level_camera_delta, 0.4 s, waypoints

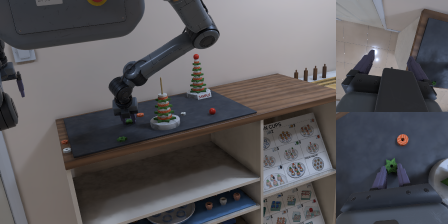R -211 486 1300, -2 82 57, 100 0 5, 30. L -631 303 1187, -11 96 27, 93 0 37, 94. Base. Camera 513, -3 34 94, 100 10 0

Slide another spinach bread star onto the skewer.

R500489500500499500491 B500500500
